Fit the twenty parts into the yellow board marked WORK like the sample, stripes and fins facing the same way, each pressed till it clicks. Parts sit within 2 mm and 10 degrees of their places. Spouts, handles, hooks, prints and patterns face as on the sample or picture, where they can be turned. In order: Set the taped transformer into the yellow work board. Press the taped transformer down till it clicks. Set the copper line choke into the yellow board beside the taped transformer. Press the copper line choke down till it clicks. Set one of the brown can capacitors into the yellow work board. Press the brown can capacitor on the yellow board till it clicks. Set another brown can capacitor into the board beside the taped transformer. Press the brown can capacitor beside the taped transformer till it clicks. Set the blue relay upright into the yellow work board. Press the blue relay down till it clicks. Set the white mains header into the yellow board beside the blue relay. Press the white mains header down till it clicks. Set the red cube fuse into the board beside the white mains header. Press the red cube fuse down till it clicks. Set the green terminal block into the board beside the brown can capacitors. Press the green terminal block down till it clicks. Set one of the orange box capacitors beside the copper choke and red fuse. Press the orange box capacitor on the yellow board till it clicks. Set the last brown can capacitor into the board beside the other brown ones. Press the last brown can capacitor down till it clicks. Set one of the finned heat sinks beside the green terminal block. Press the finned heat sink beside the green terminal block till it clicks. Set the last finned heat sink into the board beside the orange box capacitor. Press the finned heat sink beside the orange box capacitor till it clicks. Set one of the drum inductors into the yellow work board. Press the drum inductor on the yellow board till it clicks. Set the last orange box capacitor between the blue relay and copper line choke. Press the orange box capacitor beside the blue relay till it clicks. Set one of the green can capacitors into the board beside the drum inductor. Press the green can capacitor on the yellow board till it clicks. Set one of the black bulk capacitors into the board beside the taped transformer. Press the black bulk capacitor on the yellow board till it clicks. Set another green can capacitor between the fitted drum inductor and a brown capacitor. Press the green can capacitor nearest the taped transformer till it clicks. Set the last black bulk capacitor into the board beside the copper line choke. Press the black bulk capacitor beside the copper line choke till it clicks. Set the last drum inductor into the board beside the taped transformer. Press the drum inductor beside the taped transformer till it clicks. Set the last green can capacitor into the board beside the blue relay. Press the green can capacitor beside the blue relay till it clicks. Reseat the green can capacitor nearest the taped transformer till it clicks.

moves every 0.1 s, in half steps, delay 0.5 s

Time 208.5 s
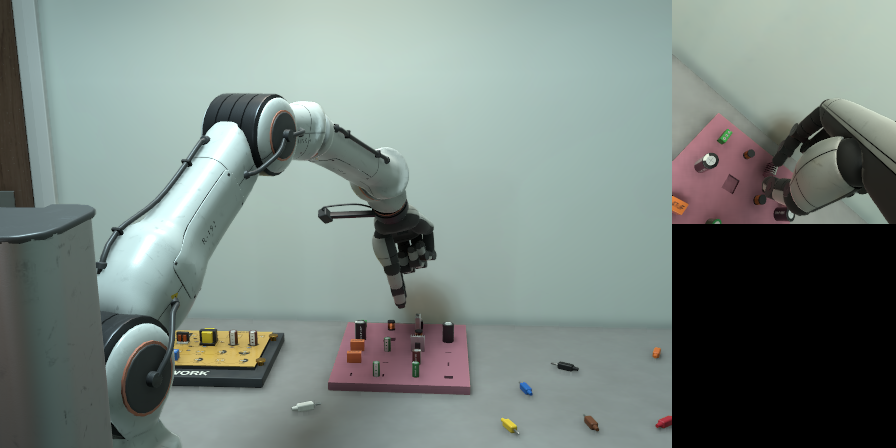C513 R539625621522597496517500599005t529546677i530586678m508557591r486553583l470554577e477539503

R510522502
R501512502
hold
hold
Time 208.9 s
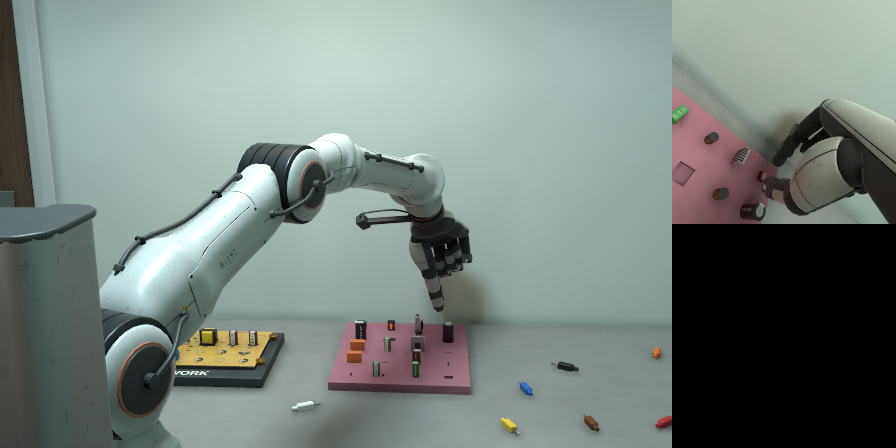C513 R554630624525597495518501598005t529546677i530586678m508557591r486553583l470554577e484555507

hold
hold
hold
hold
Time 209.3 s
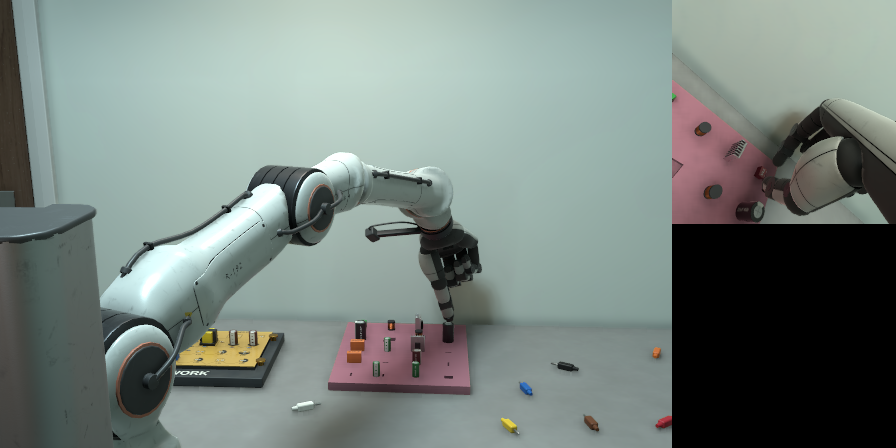C513 R557634625526596495519500598005t529546677i530586678m508557591r486553583l470554577e484558508

R496496498
hold
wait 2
Rt500505500i500506500
hold
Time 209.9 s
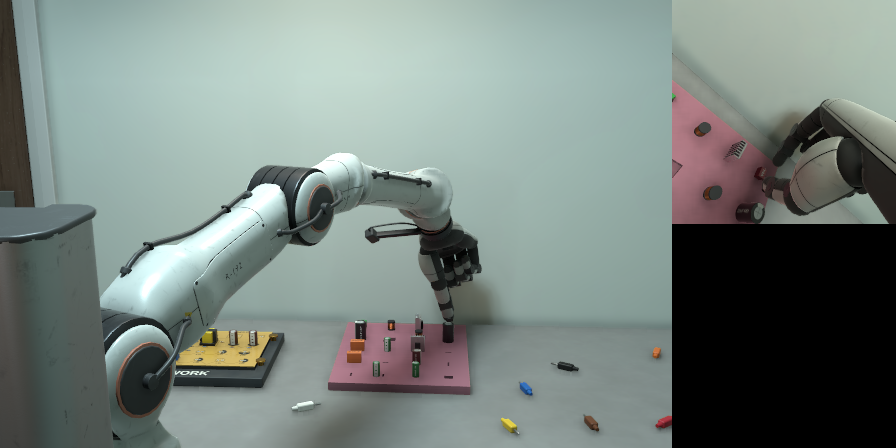C513 R557634625526596495519500598005t529546677i530586678m508557591r486553583l470554577e484557508

Rt500505500
hold
hold
hold
hold
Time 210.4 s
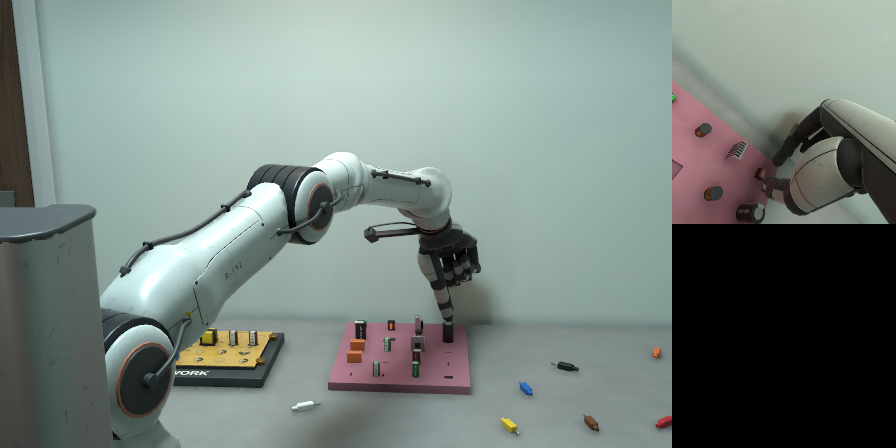C513 R557634625526596495519500598004t530548677i530588678m508557591r486553583l470554577e484557508

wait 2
R499510496500498500500
R498522494500496500500
R498526494
R500520497
R500516500
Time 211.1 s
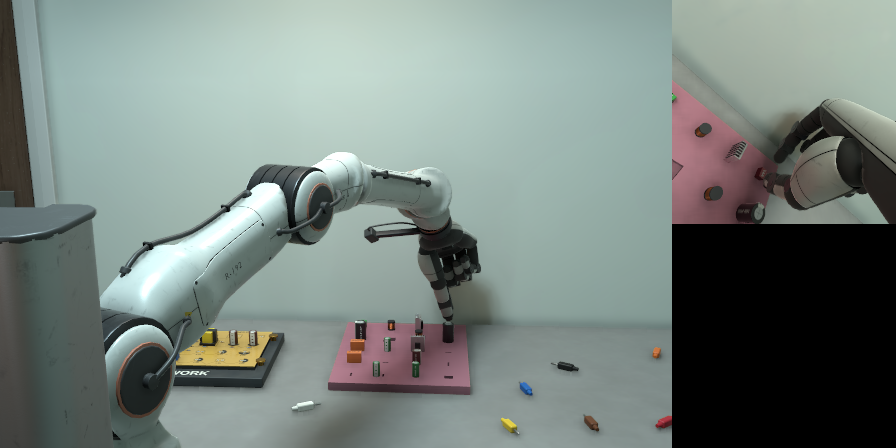C513 R557634625526596495519500598002t530551677i530592678m508557591r486553583l470554577e484557508

R498512501
hold
hold
R499500498t501501500
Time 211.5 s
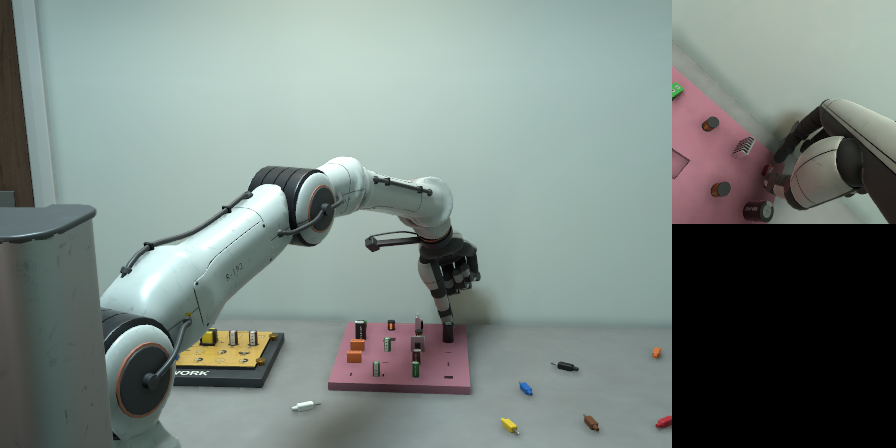C513 R557639625526596495517500599002t530551677i530592678m508557591r486553583l470554577e485558508

hold
Rt501502499i500497500
Rt501503499i501497500
Rt501503499
